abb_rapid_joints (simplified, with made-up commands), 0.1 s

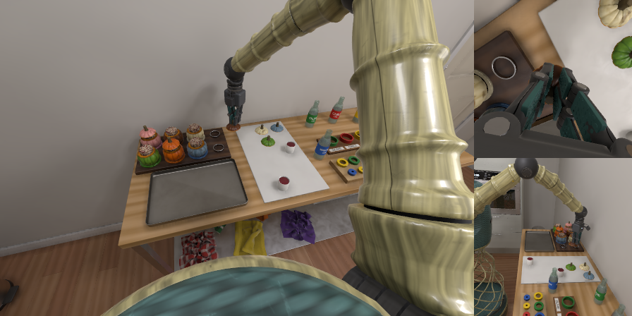R joints 132 17 20 87 -33 -53 70, 845 -223 132, 0 1 -100, -73 -68 0, 12. Torso joints 649. Base. Head -16 45. Camera 129 -24 619, 67 -20 -71, -28 -96 0
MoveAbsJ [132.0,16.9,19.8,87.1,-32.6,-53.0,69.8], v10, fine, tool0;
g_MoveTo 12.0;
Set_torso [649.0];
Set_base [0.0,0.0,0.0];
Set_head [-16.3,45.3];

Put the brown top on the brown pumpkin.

MoveAbsJ [130.7,13.3,22.4,84.3,-31.2,-54.5,72.2], v400, fine, tool0;
g_MoveTo 10.1;
Set_torso [650.3];
